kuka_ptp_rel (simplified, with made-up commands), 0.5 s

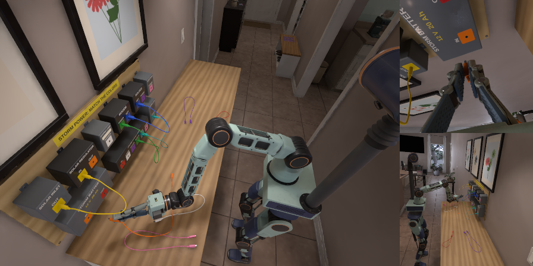R joints -14 67 18 98 165 74 82, 675 391 169, 81 58 5, 0 10 -100, 10. Torso joints 444. Base. Camera 335 625 992, 13 -69 -71, -97 -25 7

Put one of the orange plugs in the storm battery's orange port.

PTP_REL {A1 8.70, A2 11.10, A3 16.68, A4 -13.00, A5 -4.48, A6 -10.04, A7 -12.81}
GRIP(0.1)
SET_torso({t1 -1.1})
